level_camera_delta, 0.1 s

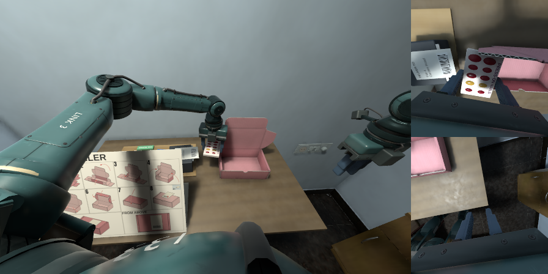R 400 328 235, 0 100 0, 100 0 7, 29. L 31 442 436, 0 100 -1, 98 0 -19, 69. Base. Camera 570, 0 65 76, 100 0 0

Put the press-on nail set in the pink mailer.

R500500500500500500500 L550508488500486499497 B500500500
